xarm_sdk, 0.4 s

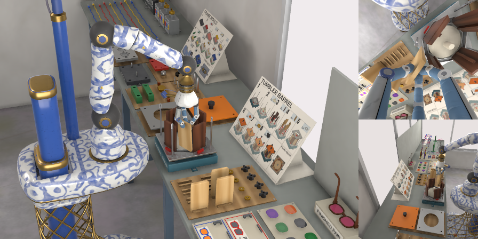R 362 -80 229, 0 0 -100, 90 43 0, 7, tips 0 -18 147, 7 5 144, -7 5 144. Base. Camera -224 -1748 1349, 27 80 -53, 95 -32 0
arm.set_servo_cartesian([361.8, -79.7, 229.3, 180.0, 0.2, 115.3])
arm.set_gripper_position(43)
arm.move_thumb(0.0, -17.6, 146.6)
arm.move_index(7.3, 5.1, 143.8)
arm.move_middle(-6.6, 5.0, 144.5)
base.move(0.0, 0.0, 0.0)

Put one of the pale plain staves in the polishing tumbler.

arm.set_servo_cartesian([381.7, -23.9, 267.7, 180.0, -0.4, 73.4])
arm.set_gripper_position(0)
arm.move_thumb(0.0, -3.6, 139.7)
arm.move_index(-2.6, -1.9, 136.9)
arm.move_middle(4.3, -3.1, 136.8)
base.move(0.0, 0.1, 0.0)
